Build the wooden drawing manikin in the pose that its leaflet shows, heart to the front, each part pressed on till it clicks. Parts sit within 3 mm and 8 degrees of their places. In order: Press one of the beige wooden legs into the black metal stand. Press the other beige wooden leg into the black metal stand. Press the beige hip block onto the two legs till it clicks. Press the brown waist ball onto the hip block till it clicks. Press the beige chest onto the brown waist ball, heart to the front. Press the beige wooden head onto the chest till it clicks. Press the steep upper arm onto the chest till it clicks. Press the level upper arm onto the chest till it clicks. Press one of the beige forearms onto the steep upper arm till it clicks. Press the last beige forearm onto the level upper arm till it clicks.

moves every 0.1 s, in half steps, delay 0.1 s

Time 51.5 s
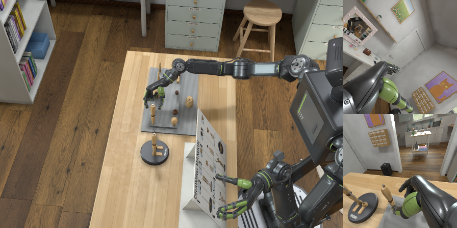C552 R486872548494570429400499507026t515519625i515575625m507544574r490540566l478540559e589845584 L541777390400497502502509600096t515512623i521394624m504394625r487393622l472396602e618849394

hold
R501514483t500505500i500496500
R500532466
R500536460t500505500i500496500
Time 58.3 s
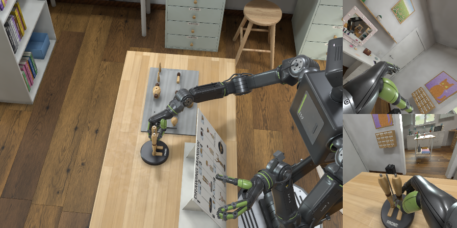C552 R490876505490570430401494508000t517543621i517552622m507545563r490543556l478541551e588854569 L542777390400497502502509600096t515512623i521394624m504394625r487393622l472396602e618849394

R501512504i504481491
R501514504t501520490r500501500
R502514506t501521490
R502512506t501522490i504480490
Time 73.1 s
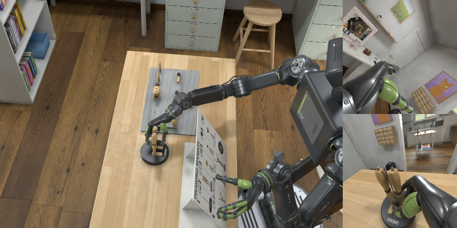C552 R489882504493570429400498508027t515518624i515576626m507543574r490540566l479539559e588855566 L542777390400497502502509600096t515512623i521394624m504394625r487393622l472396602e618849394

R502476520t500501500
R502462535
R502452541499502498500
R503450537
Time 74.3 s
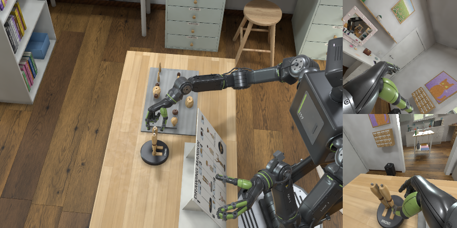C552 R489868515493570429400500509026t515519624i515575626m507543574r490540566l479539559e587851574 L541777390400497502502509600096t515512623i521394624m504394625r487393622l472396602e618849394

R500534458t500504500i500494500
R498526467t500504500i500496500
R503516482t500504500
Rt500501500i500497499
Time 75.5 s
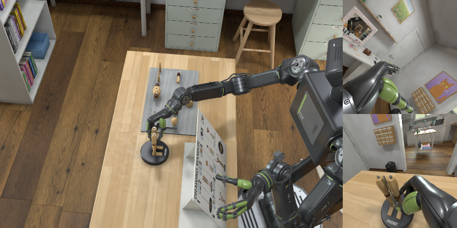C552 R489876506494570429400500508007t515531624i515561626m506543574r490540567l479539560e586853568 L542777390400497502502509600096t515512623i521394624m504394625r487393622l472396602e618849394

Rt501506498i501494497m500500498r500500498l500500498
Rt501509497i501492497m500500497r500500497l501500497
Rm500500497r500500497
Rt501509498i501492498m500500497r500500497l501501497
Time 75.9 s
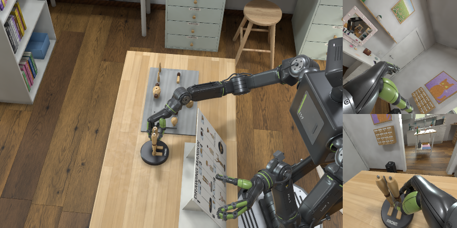C552 R489876506494570429400500508006t515531624i516560625m506544573r490540565l479539558e586853568 L542777390400497502502509600096t515512623i521394624m504394625r487393622l472396602e618849394

Rm500500497r500500497
Rm500500497r500500497l500500498
Rm500500497r500500497l500500498
hold
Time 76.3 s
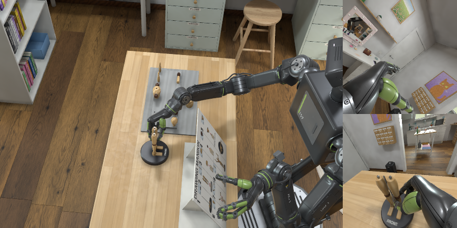C552 R489876506494570429400500508005t515532624i516560626m507544569r490540561l479540555e586853568 L542777390400497502502509600096t515512623i521394624m504394625r487393622l472396602e618849394

Rm500500497r500501497l500501498
hold
R503496501499500503500m500500497l500501498
R503494501497500503500m500500497r500501499
R503494501497500503500
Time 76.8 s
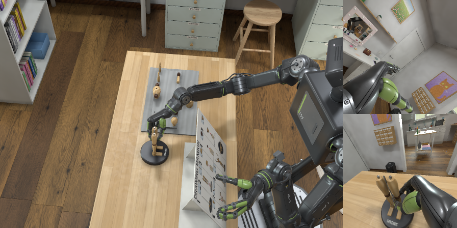C552 R489876506494570429400499508006t515532624i516560626m507544565r490541557l478541552e587853568 L542777390400497502502509600096t515512623i521394624m504394625r487393622l472396602e618849394

hold
Rm500501499r499501499l500501499
R502498499
Rt501511497i502488496m500501501r500501500
Rt503521493i504479492m500500502l501499501
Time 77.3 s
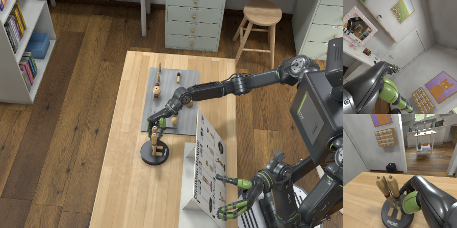C552 R489875506493569428400498508006t515532624i515560626m507545562r490542556l478542551e587854568 L542777390400497502502509600096t515512623i521394624m504394625r487393622l472396602e618849394

R502498499t504530487i506471486
R502502499m499500500
R502506499t503530487i505470485m500500499l500501500
R504510499r499501499
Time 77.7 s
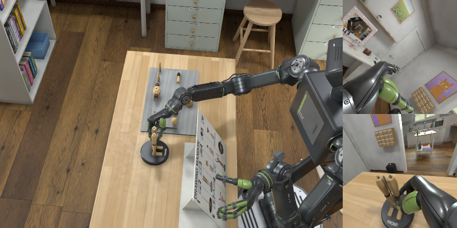C552 R489876506493569428400498508004t516533624i516559625m507545564r490542557l479541552e587854568 L542777390400497502502509600096t515512623i521394624m504394625r487393622l472396602e618849394

R504512501
R502516499
R502520499
R504522499
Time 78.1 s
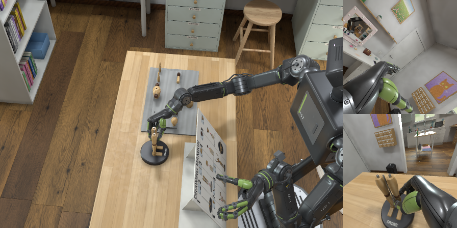C552 R489876506492568427400497508004t517533624i516559625m507545563r489543556l478542551e587854568 L542776390400497502502509600096t515512623i521394624m504394625r487393622l472396602e618849394

R504524499
R506526498
R506526498
R506530498
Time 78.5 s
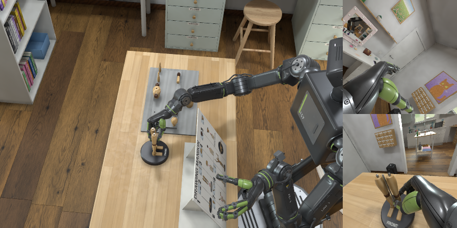C552 R489877506492568427400497508004t518533624i516559625m507545563r489543556l478542551e587854567 L542777390400497502502509600096t515512623i521394624m504394625r487393622l472396602e618849394

R500500500500500500500
hold
hold
hold
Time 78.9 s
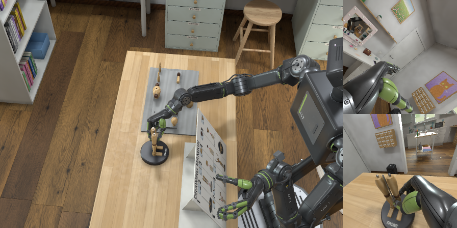C552 R488877506492568427400497508005t517532624i516558625m507545563r489543556l478542551e587854568 L541777390400497502502509600096t515512623i521394624m504394625r487393622l472396602e618849394

hold
hold
R500500500
R500496500
R502492499
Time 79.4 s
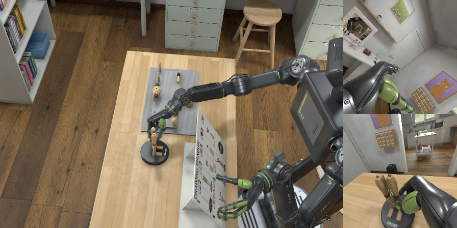C552 R488876506492568427400497508005t517532624i516558625m507545563r489543556l478542551e587854568 L542777390400497502502509600096t515512623i521394624m504394625r487393622l472396602e618849394

R501490502
hold
hold
R500492500t502516495i503485495
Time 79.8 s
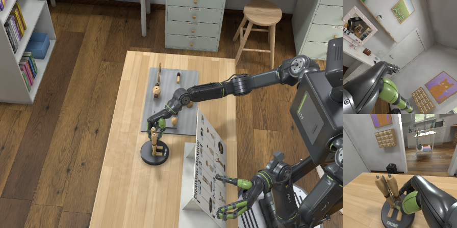C552 R488876506492568427400497508005t517532624i516558625m507545563r489543556l478542551e587854568 L542777390400497502502509600096t515512623i521394624m504394625r487393622l472396602e618849394

R500494500t500499500i500499500
Rt500498500i500502500
R501492504t500496500i499504500
R503480518t500492499i499511499m500500502r500499502l500499501
R509466537t499479499i499522500m500499505r500498505l501497503
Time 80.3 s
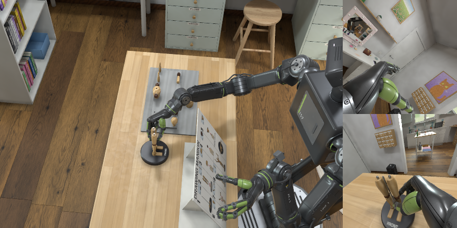C552 R488876506492568427400497508010t516528625i516561625m507545563r489543556l478542551e587854568 L542777390400497502502509600096t515512623i521394624m504394625r487393622l472396602e618849394

R521462561t499479500i500521500m500499504r500499504l500499503
R533466580t499487500i500514500m499499507r501497504l501498503
R544482589t499497500m499500506r501498504l501499505
R551496591502498499500t500501500m500500505
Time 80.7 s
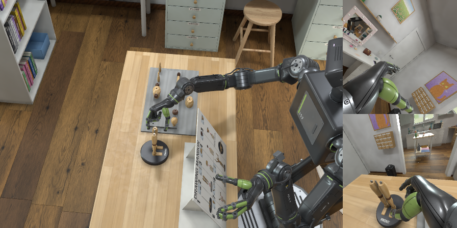C552 R492869518491568427400496509041t515507624i515584625m507543569r490541561l478540555e591852578 L541777390400497502502509600096t515512623i521394624m504394625r487393622l472396602e618849394

R553502590r500500502
R555502588501498497500m500500501r500500502
R555502588m500500501l500500501
R553500588502500499500r499501501
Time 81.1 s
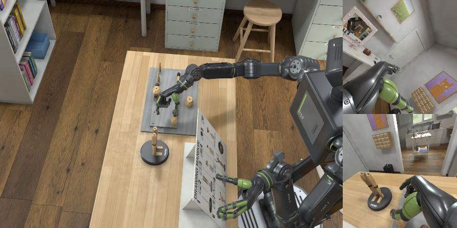C552 R503869539492569428400497508041t515508624i515585625m506543574r491539565l479539559e603851593 L542777390400497502502509600096t515512623i521394624m504394625r487393622l472396602e618849394

R553500588502500499500
R555502588502498499500
R555504590501498497500
R555502588501498497500
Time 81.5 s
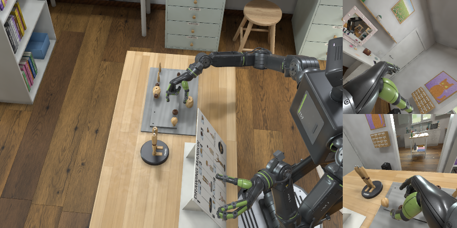C552 R514870559492570429400497508041t515508624i515585625m506543574r490540566l479539560e616846605 L542777391400497502502509600096t515512623i521394624m504394625r487393622l472396602e618849394

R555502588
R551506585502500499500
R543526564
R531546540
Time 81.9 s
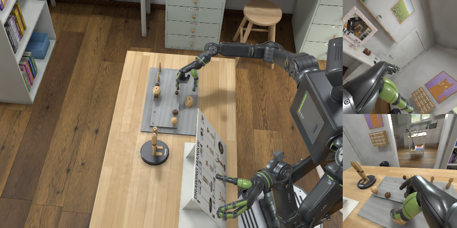C552 R525871578493571429400498508041t515508624i515585625m506543574r490540566l479539560e628842611 L542777391400497502502510600096t515512623i521394624m504394625r487393622l472396602e618849394

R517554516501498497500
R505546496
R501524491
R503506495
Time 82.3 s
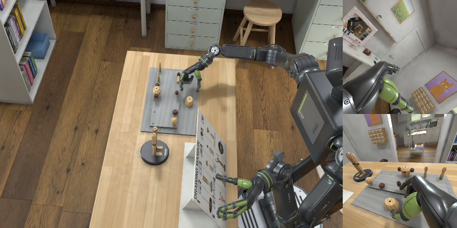C552 R529881583494571430400499507041t515508624i515585625m506543574r490540566l479539560e631847609 L541777391400497502502509600096t515512623i521394624m504394625r487393622l472396602e618849394

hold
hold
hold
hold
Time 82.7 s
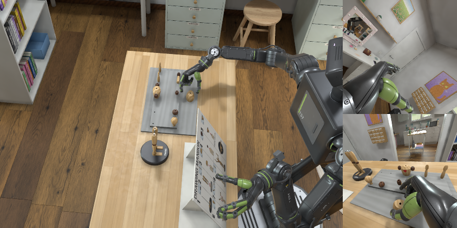C552 R529882583495571430400499507041t515508624i515585625m506543574r490540566l479539560e631847608 L542777391400497502502509600096t515512623i521394624m504394625r487393622l472396602e618849394

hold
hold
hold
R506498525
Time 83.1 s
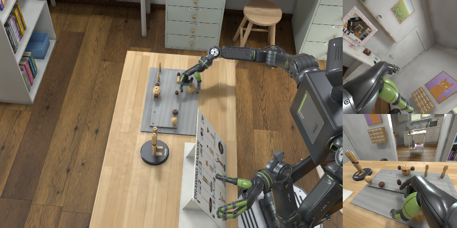C552 R529882583495571430400499507041t515508624i515585625m506543574r490540566l479539560e631847608 L541777391400497502502509600096t515512623i521394624m504394625r487393622l472396602e618849394

R508498554
R512498572
R512500580
R512500572
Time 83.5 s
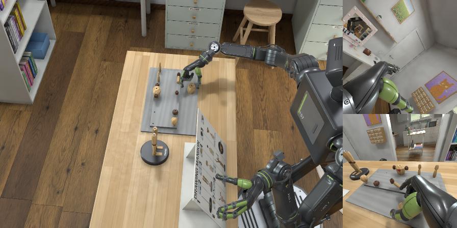C552 R530883593494571430400499507041t515508624i515585625m506543574r490540566l479539560e630846609 L542777391400497502502509600096t515512623i521394624m504394625r487393622l472396602e618849394

R510498553
R506498527
R503496510
R502496499
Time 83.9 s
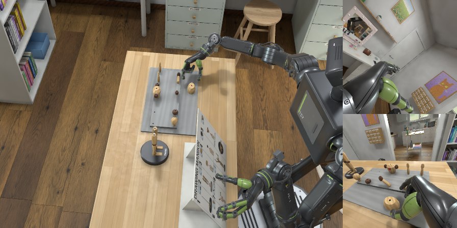C552 R532883605494571430400499507041t515508624i515585625m506543574r490540566l479539560e628844610 L541777391400497502502509600096t515512623i521394624m504394625r487393622l472396602e618849394

hold
hold
hold
R503498497
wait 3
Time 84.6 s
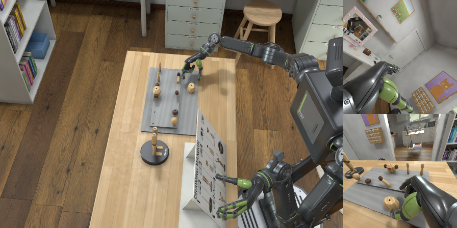C552 R532883605494571430400499507041t515508624i515585625m506543574r490540566l479539560e627844610 L541777391400497502502509600096t515512623i521394624m504394625r487393622l472396602e618849394

R502512480499498498500t500505500i500495500
R503528461499494498500
R502532460499494498500t500505500i500495500
R501526468t499504500i500495500e500510492
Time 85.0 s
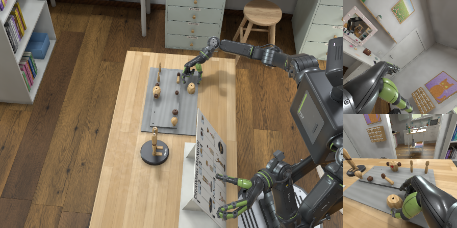C552 R532887600497571430400500504035t516512624i515581625m506543574r490540566l479539560e627846608 L542777391400497502502509600096t515512623i521394624m504394625r487393622l472396602e618849394

R502514480i500495500
Rt500503500i500495500
Rt500504500i500495500
Rt500504500i500495500
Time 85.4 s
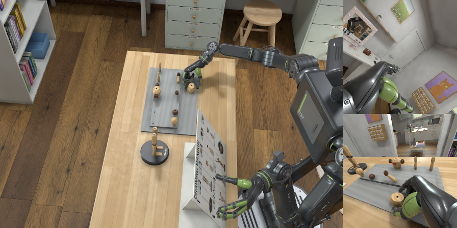C552 R532890597498571429400500503028t515516624i515575625m506543574r490540566l479539560e628848607 L542777391400497502502509600096t515512623i521394624m504394625r487393622l472396602e618849394

Rt500504500i500495500
Rt500504500i500495500
Rt500504500i500495500
Rt500502500i500497500
Rt501507499i501493498m500500498r500500499l500500499
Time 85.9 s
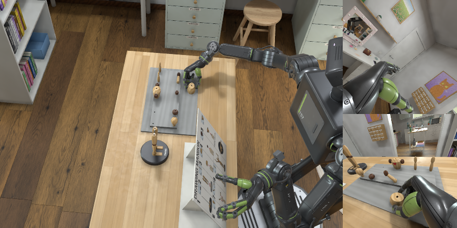C552 R532890597498571429400500504021t515520625i515570626m506543574r490540566l479539560e628848607 L541777391400497502502509600096t515512623i521394624m504394625r487393622l472396602e618849394

Rt501512497i502487496m500500497r500500497l501500497
Rt501514497i502486496m500500497
Rt501515497i501486497m500500497r500500497l501501497
R501494497m500500497r500500497l501500497
R501474497m500500497l500500498
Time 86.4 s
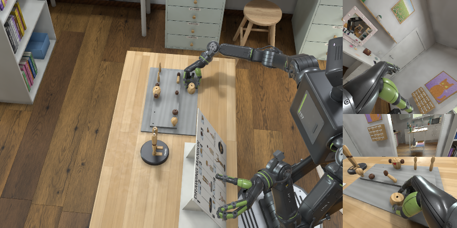C552 R532890597498571429400500503020t515521624i515568625m507544570r490540562l479540556e628848607 L541777391400497502502509600096t515512623i521394624m504394625r487393622l472396602e618849394

R501452497i502486496m500500497r500501497l500500498
R496440489
R489438472m500500497r500501497l500501498
R478436450
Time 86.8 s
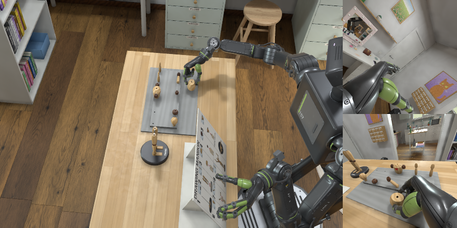C552 R531881595498571430400501504020t515521624i515568625m507544567r490541559l479540554e629845610 L542777391400497502502509600096t515512623i521394624m504394625r487393622l472396602e618849394

R471436434m500500497r500501498l500501498
R466436425
R466436423e471474509
R466434425m500501499r500501499l500501499
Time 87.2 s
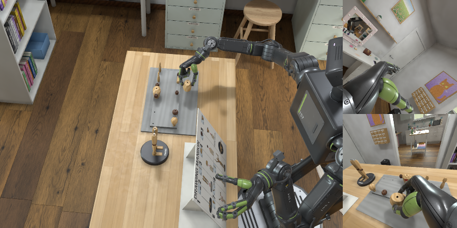C552 R524868581498571430400501503020t515521624i515568625m507544564r490542557l478541552e626841612 L541777390400497502501509600096t515512623i521394624m504394625r487393622l472396602e618849394

R466434425
R466436423
R465438421501502502500
R465446421
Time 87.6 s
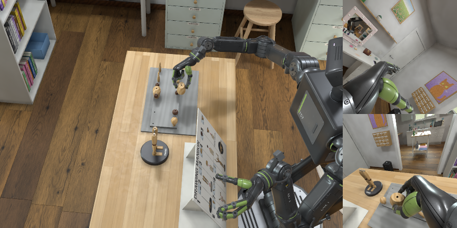C552 R516854564498571430400501503020t515521624i515568625m507545563r490542556l478542551e617835612 L541777391400497502501509600096t515512623i521394624m504394625r487393622l472396602e618849394

R464454419
R466464423
R467474427
R469484428
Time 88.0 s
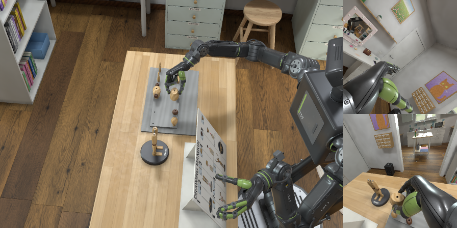C552 R508846547498571430400501504020t515521624i515568625m507545563r490542556l478542551e604835606 L541777390400497502501509600096t515512623i521394624m504394625r487393622l472396602e618849394

R469488428
R467492428
R467496427
R469496426
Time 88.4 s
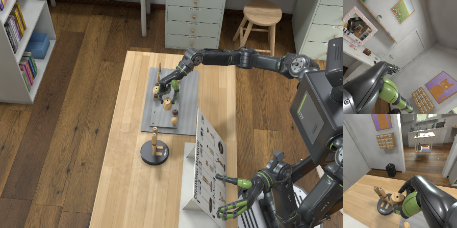C552 R501844531498571430400500504020t515521624i515568625m507545563r490542556l478542551e593838595 L541777390400497502501509600096t515512623i521394624m504394625r487393622l472396602e618849394

R467496428501502502500
R467498428
R470498430
R473496439
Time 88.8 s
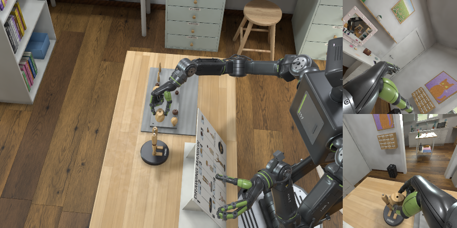C552 R493844515497571430400500504020t515521624i515568625m507545563r490542556l478542551e583839583 L541777390400497502501509600096t515512623i521394624m504394625r487393622l472396602e618849394

R479496454
R490496476
hold
hold
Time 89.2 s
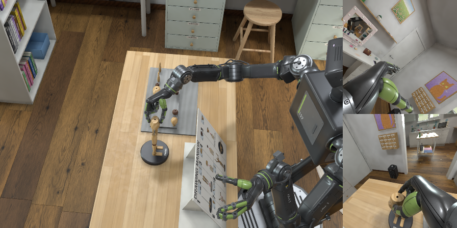C552 R489844507497571430400500504020t515521624i515568625m507545563r490542556l478542551e578838575 L541777390400497502502509600096t515512623i521394624m504394625r487393622l472396602e618849394

hold
hold
hold
R502504487498502501500
R501508475499502503500
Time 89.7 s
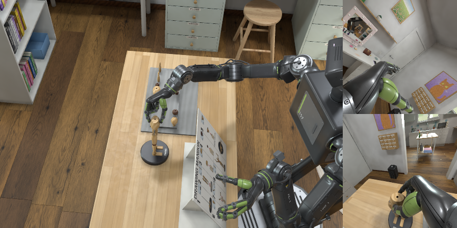C552 R489844507497571430400500504020t515521624i515568625m507545563r490542556l478542551e578838575 L542777390400497502502509600096t515512623i521394624m504394625r487393622l472396602e618849394

R500508473501502502500
R499504477t500515497r499501500
R502500487501502502500
hold
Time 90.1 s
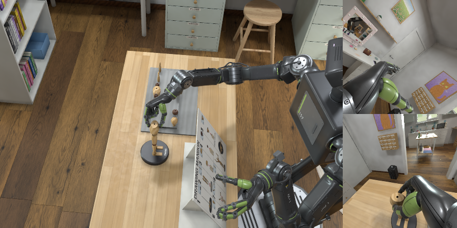C552 R488846502495571430400499506020t515521624i515568625m507545563r490543556l478542551e577840571 L542777390400497502502509600096t515512623i521394624m504394625r487393622l472396602e618849394

R503498501
hold
R502498499
R502500499499498498500
